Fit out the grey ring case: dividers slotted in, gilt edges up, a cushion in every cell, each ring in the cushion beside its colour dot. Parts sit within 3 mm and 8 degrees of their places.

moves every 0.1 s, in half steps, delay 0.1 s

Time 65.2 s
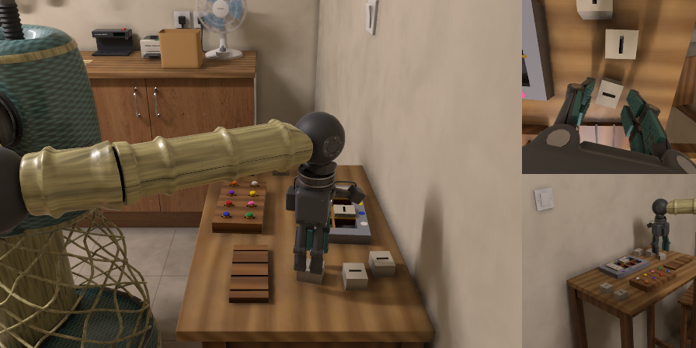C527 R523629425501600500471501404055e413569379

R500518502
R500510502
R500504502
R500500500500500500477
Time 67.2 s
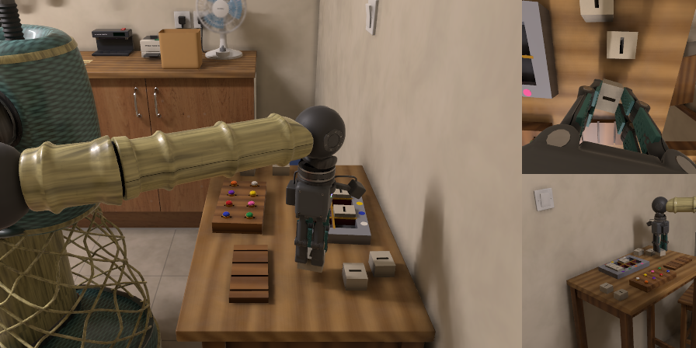C527 R524622428501600501471501404034e415565381

R523476603500490500500
R525492614500488500500
R525498614500486500500
R523500612500486500500
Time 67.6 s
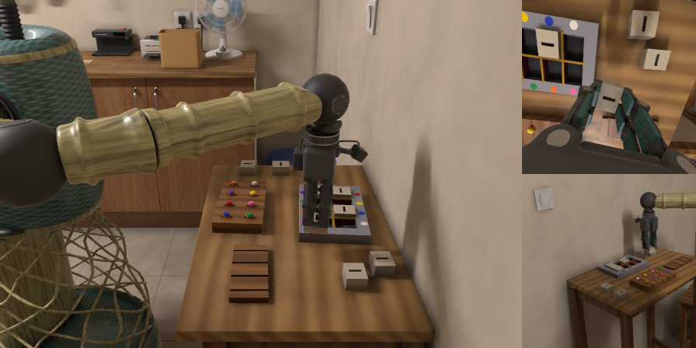C527 R529617450500600501479501402034e426563392

R520504605500486498500
R517510586500486498500
R513514565500488500500
R507520540
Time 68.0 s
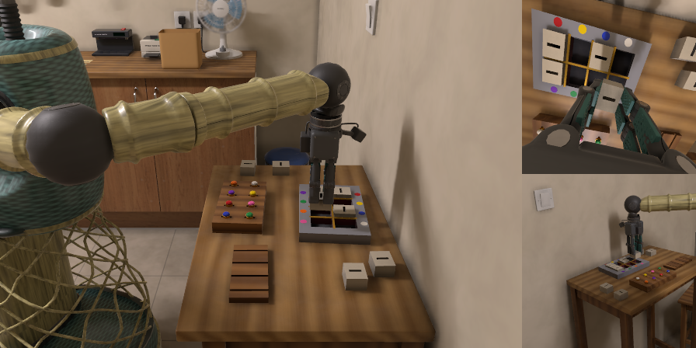C527 R533618471500600500489500401034e436562403

R503522519e509520506
R501512506502498498500e504518499
Re500504498
R500498500500500500500
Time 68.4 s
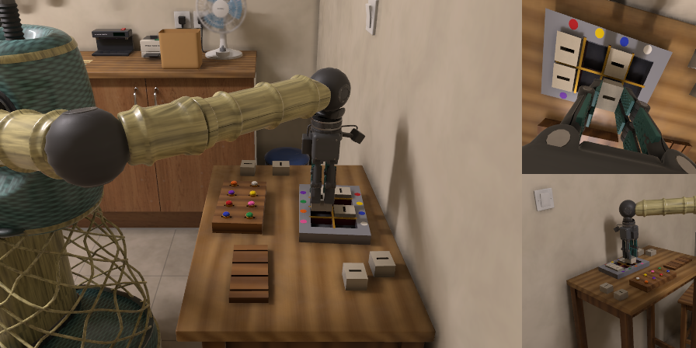C527 R534622475501600501492501400034e437565404

hold
hold
hold
hold
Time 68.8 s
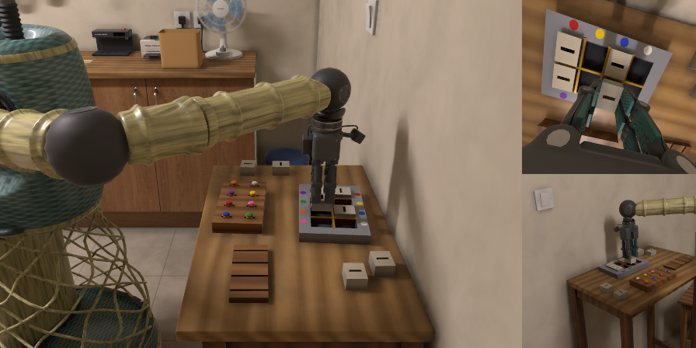C527 R534622475500600501492501400034e437565404

hold
R500508500
R498516500
R498518500
R500514502
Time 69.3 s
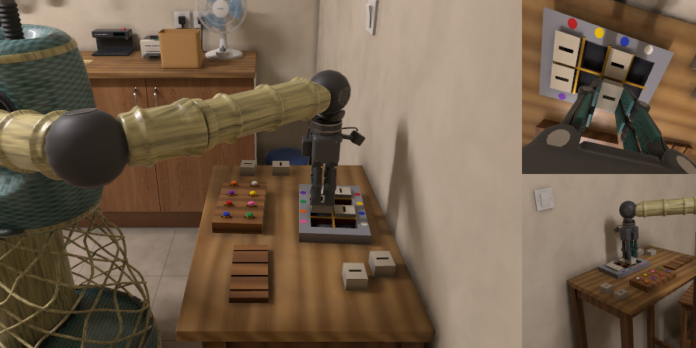C527 R534624475500600501492501400034e437566403

R500514502
R500516500
R500516500
R500514500
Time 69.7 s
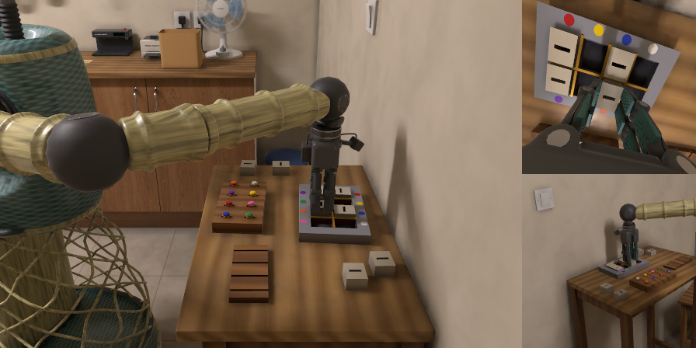C527 R534627475500600501491501400034e438567403

R500510500
R500506500
hold
hold
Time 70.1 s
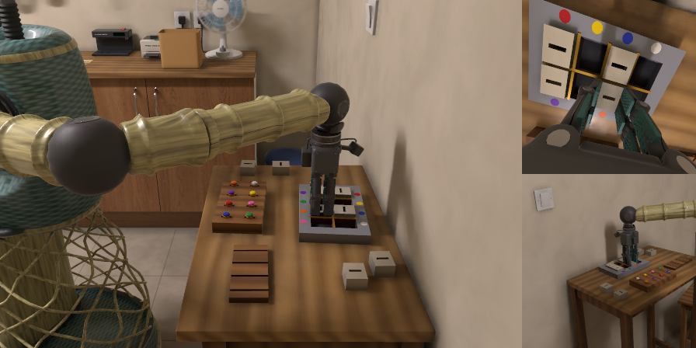C527 R534629475500600501491501400034e438568403

R500500500500500500515
hold
hold
R500500502
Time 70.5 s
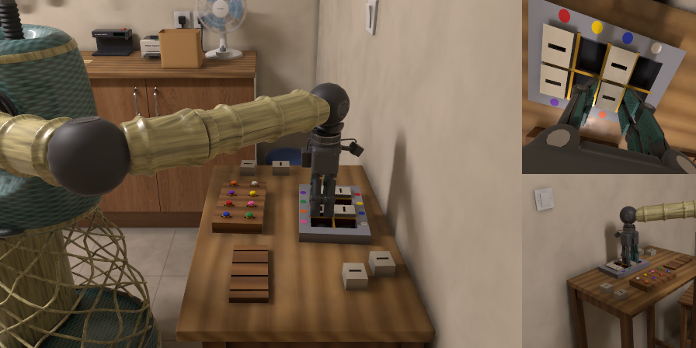C527 R534629475500600501491501400049e438568403

hold
hold
hold
R499480506500500500506
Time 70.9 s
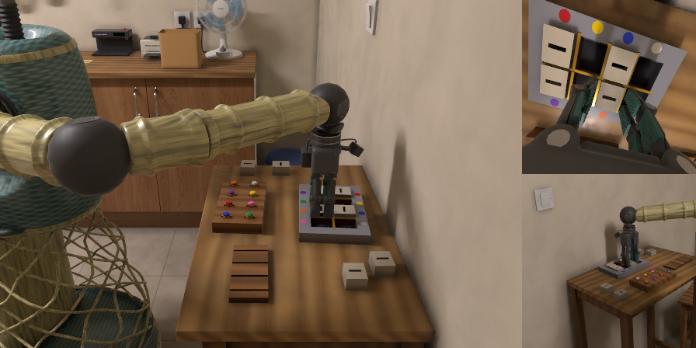C527 R534629475500600501491501400049e438568403

R495464519
R482464556
R467476594500498500500
R462488615
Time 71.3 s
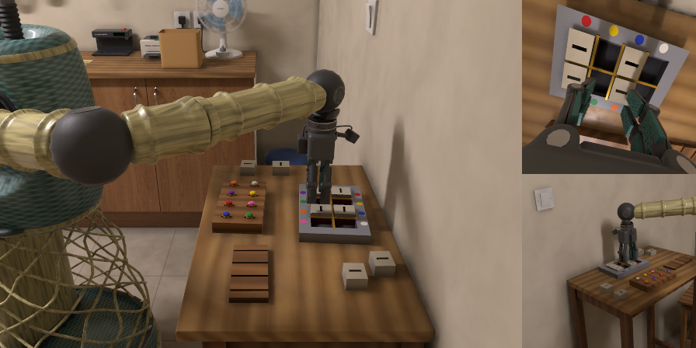C527 R530623486501600501492501400055e440564407

R461494621500498500500
R461498621500496500500e533494554
R461500621e534496559
R461502619500496500500e534498561
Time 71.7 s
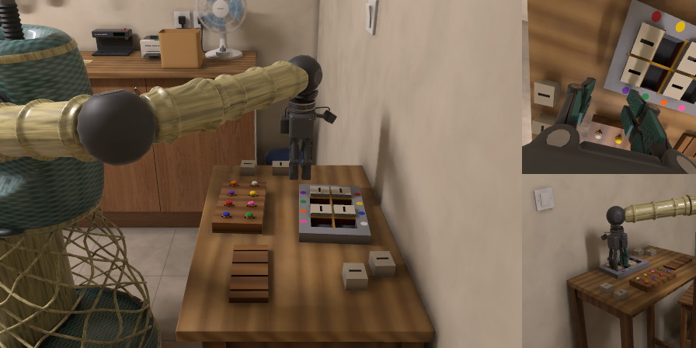C527 R522622513501600500494500400055e447561419

R462502613
R467508598502498500500
R474514579502498500500
R483520550
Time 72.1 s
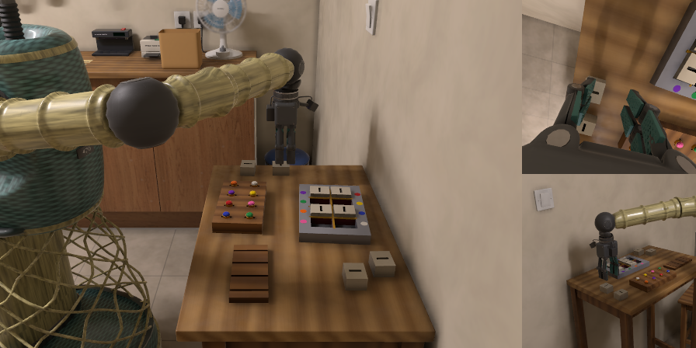C527 R515624534501600500496500400055e453561431

R492522523
R499514506
R500504500
hold
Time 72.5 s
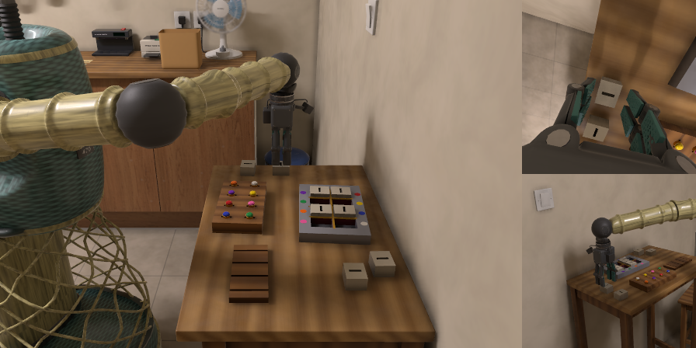C527 R514627537501600501496501400055e454562433

hold
hold
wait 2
R500510502
R500518502
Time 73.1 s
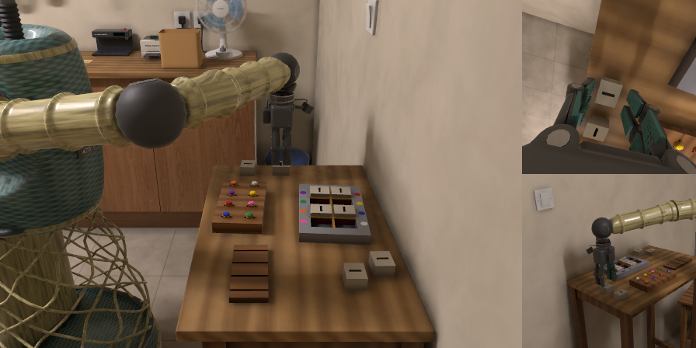C527 R514628537501600501496501400055e454563433

R500518502
R500512502
R498508502
R500504500
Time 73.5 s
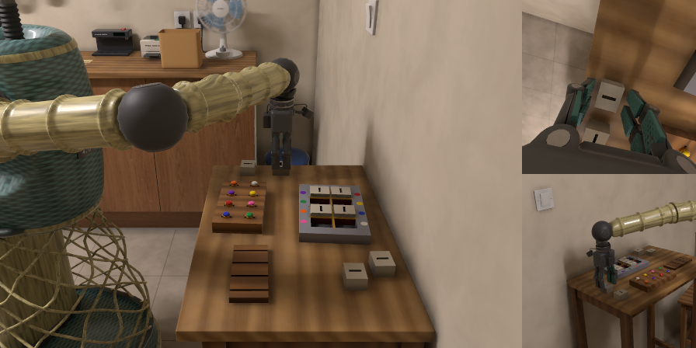C527 R514631538501600501496501400055e455564434

R500502500
R500500500500500500477
hold
hold
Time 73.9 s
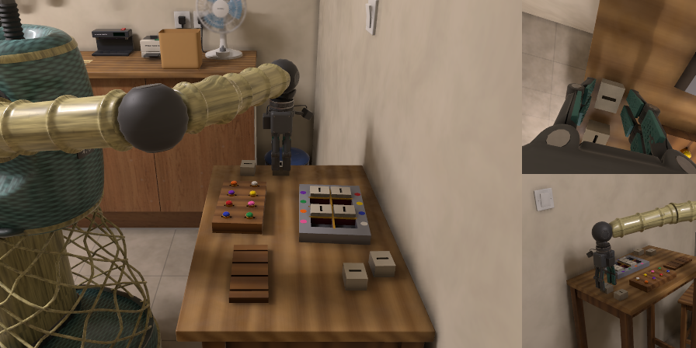C527 R514631538501600501496501400041e455564433

hold
R500500500500500500494
hold
hold
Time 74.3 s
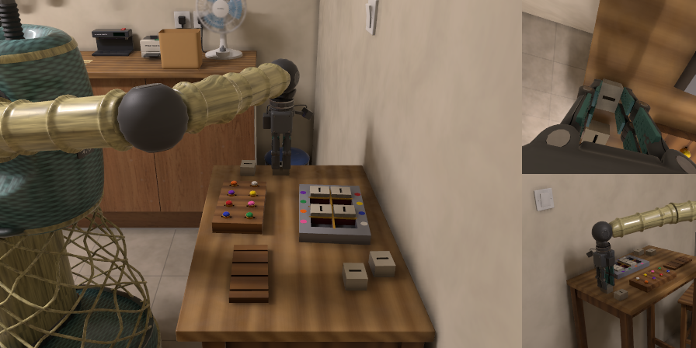C527 R514631538501600501496501400034e455564433

R500478500
R500454498
R511438482
R525438462
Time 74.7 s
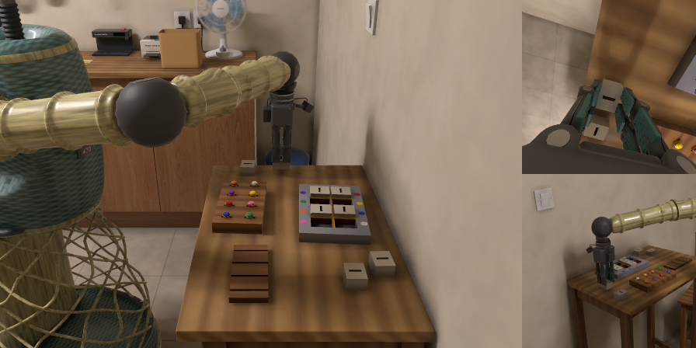C527 R515623536501600501496501400034e454560433

R542456434
R558476415500502500500
R563490405500504500500
R564498403
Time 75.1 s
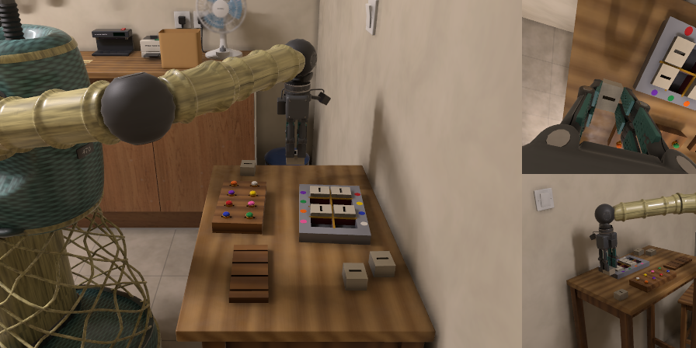C527 R526616519500600501495501400034e450559426

R561500405498502500500
R561500405498504500500
R561502409e493516481
R556504414
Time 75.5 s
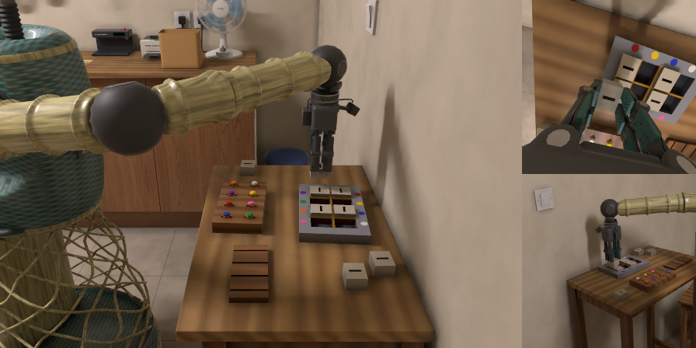C527 R539616498500600501493501400034e448561420

R547510427500502498500
R538516446
R522520467498502500500
R511520486
